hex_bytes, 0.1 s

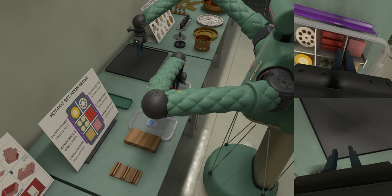R -48 901 1462, 0 100 0, 39 0 92, 30. L 170 995 1193, 0 100 0, 92 0 -38, 8. Base. Camera 1863, 0 67 74, 100 0 0

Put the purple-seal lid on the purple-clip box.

800800800800800800BA77FF8027B5800800800EAF800800800
